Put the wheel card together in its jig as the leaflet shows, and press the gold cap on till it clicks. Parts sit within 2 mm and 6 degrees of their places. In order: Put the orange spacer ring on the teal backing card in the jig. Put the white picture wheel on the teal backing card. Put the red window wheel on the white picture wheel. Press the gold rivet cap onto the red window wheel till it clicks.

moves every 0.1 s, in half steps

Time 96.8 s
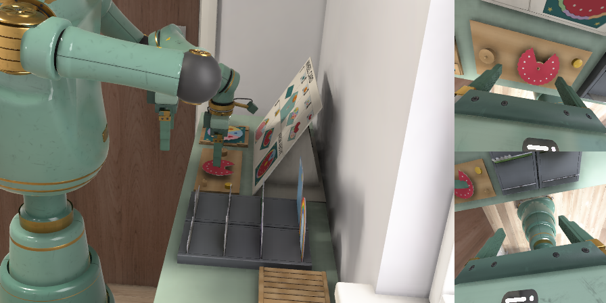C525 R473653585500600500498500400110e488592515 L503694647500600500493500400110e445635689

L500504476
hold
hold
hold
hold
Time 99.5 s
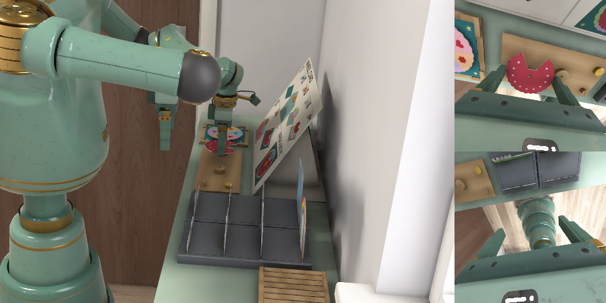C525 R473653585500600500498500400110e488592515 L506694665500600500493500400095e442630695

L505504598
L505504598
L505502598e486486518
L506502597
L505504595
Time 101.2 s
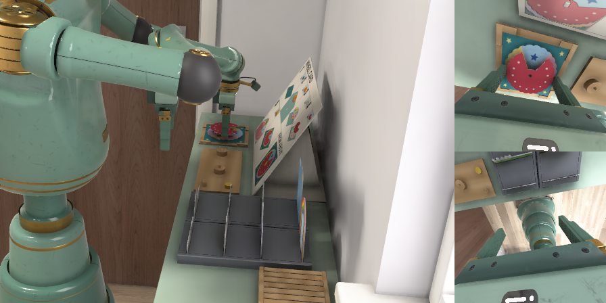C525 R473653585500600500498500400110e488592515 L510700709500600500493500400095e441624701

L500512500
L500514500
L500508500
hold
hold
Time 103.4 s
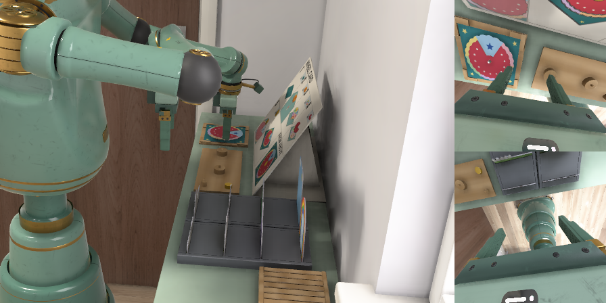C525 R473653585500600500498500400110e488592515 L510693682500600501493501400072e440626700

L501500397500500500490
L501500400
L501502400499500501491
L503500398
L501500397499502499487e527528449
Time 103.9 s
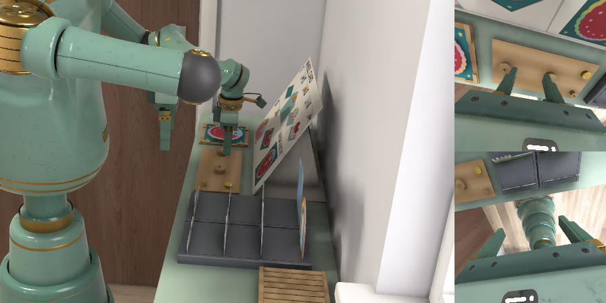C525 R473653585500600500498500400110e488592515 L510693654500600500494500400053e448632690

L500500398e526528445
L501502400500500500500e530524444
L502504404e531522442
L501508411
L501508432
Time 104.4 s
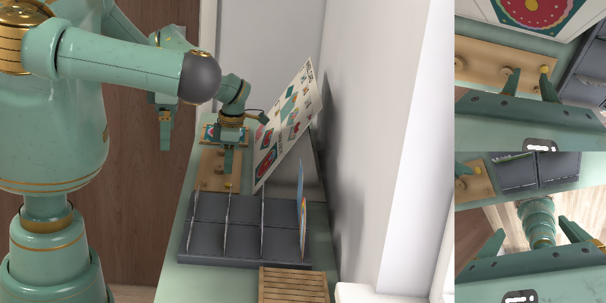C525 R473653585500600500498500400110e488592515 L510694627500600500493500400040e455639674

L500506455
L500502479
hold
hold
hold
hold
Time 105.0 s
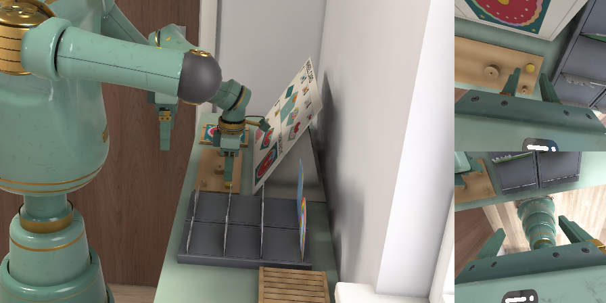C525 R473653585500600500498500400110e488592515 L510695621500600500493500400040e457640670

L501512501500500500496
L504524502
L503526500
L500524500
L500522500
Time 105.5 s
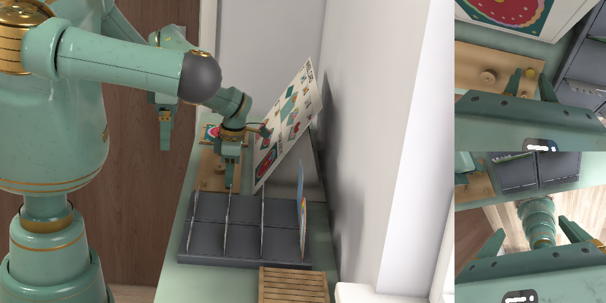C525 R473653585500600500498500400110e488592515 L511701621500600500493500400036e456641668

L500516500
L499508501
hold
hold
L500500500500500500464
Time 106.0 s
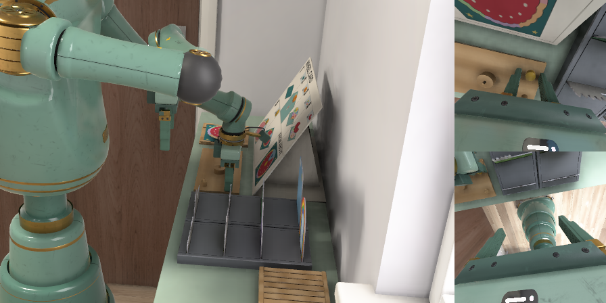C525 R473653585500600500498500400110e488592515 L511703621500600500493500400036e455641668

hold
hold
hold
L499498499
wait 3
L500480500
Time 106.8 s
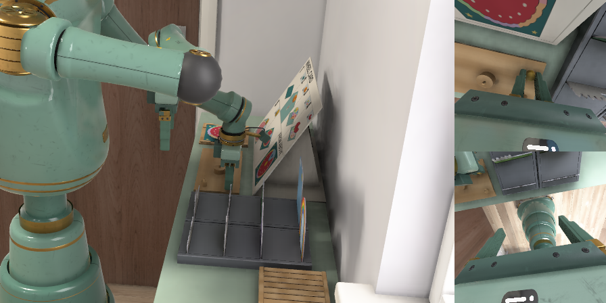C525 R473653585500600500498500400110e488592515 L511703621500600500493500400019e456641668

L500458506
L500448530
L498450558
L498470585
L497492602
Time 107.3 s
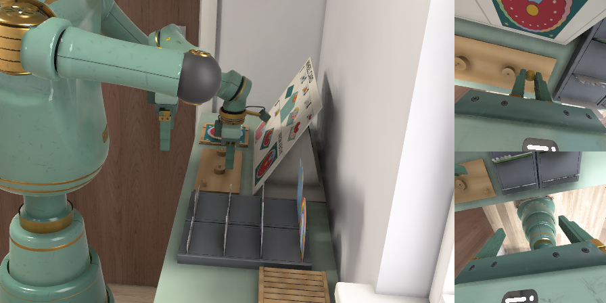C525 R473653585500600500498500400110e488592515 L511692633500600500493500400019e454637678

L496502609
L496504609
L497504610
L496504609
L497502607e468480537
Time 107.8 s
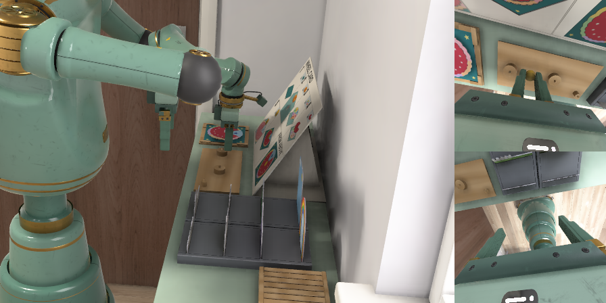C525 R473653585500600500498500400110e488592515 L510693663500600500493500400019e445630694

L497502607
L497502607
L496502609
L496502609
L496504606
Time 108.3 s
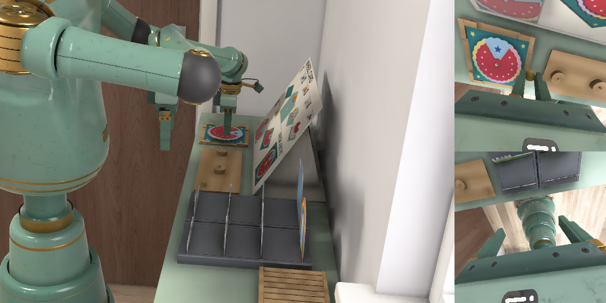C525 R473653585500600500498500400110e488592515 L510694693500600500493500400019e440625701

L495512590500500500500
L498520572
L499518541
L499510517
hold
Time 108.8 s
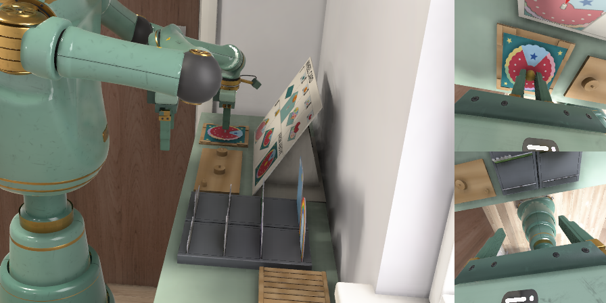C525 R473653585500600500498500400110e488592515 L510698709500600500493500400019e440624701

hold
hold
L500500500
hold
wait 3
L499504499
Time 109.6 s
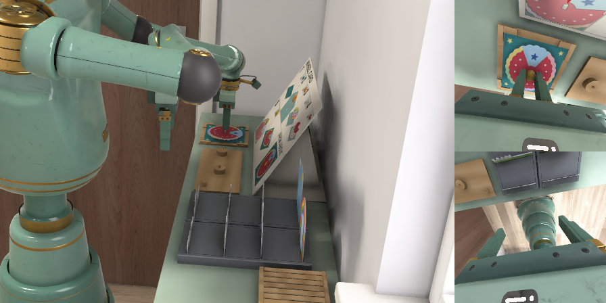C525 R473653585500600500498500400110e488592515 L510699709500600500493500400019e441624701

L499508499
L499512499
L499514499
L499514499
L499512499
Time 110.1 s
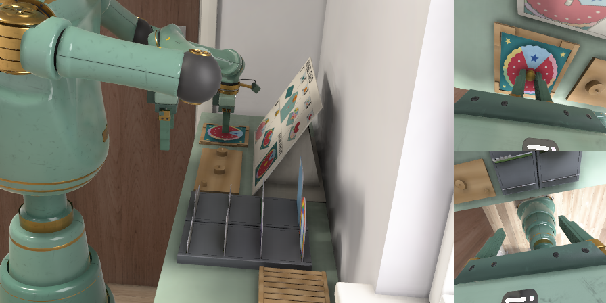C525 R472653585500600500498500400110e488592515 L510702709500600501493501400019e441625700

L500512500
L500514500
hold
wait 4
L499504499
L499498499
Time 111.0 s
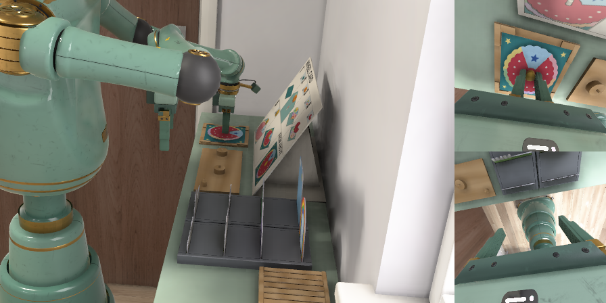C525 R472653585500600500498500400110e488592515 L510702709500600501493501400019e441625700

L499496499
hold
hold
hold
hold
L500500497
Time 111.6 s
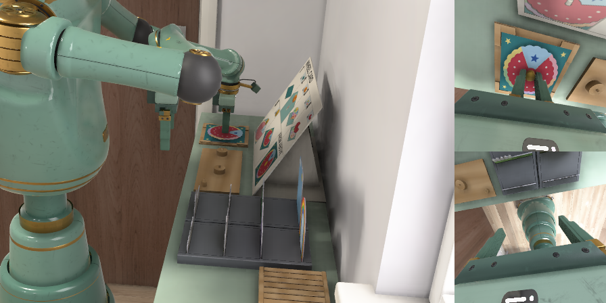C525 R473653585500600500498500400110e488592515 L510702709500600501493501400019e441625700

L500502497
hold
hold
L499500499500500500515
hold
hold
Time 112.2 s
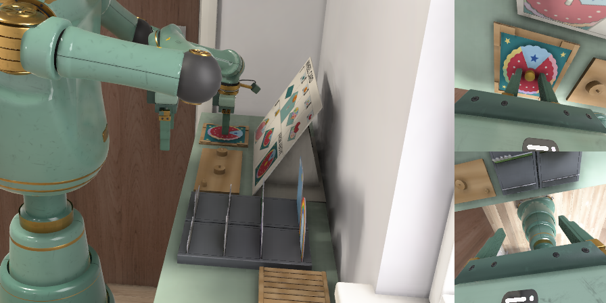C525 R473653585500600500498500400110e488592515 L510702709500600501493501400034e441625700

hold
hold
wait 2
L500486500
L500470500500500500514
L490450501
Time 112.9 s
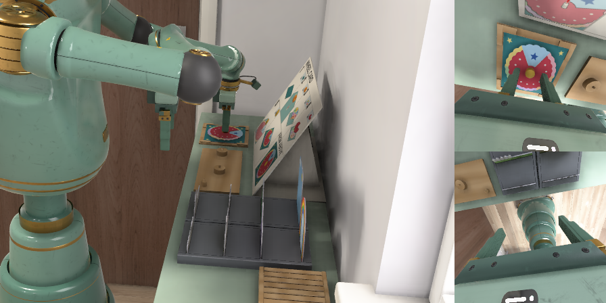C525 R473653585500600500498500400110e488592515 L510699709500600501493501400042e440624701

L482436500500500500540
L470432503500500500540
L463436501
L467452500
L479468500
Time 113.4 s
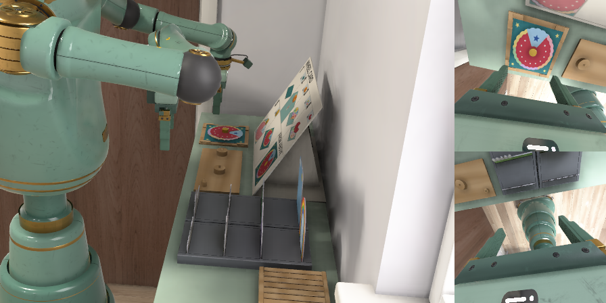C525 R472653585500600500498500400110e488592515 L502682709501600501493501400088e431613711

L490484501
L496494501
hold
hold
hold
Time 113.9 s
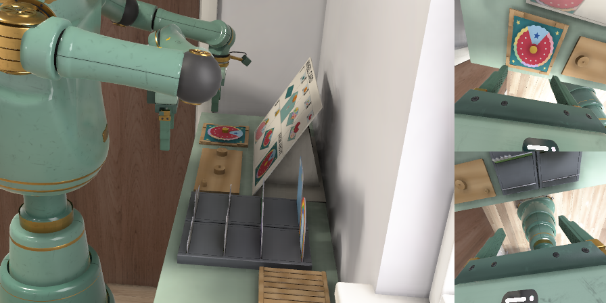C525 R472653585500600500498500400110e488592515 L501681710500600501493501400088e430611712

hold
hold
hold
hold
hold
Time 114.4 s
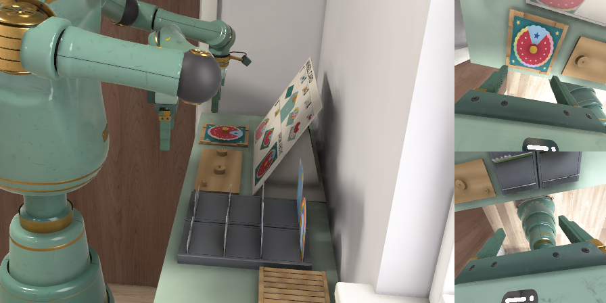C525 R473653585500600500498500400110e488592515 L501681710500600501493501400088e430611712

done
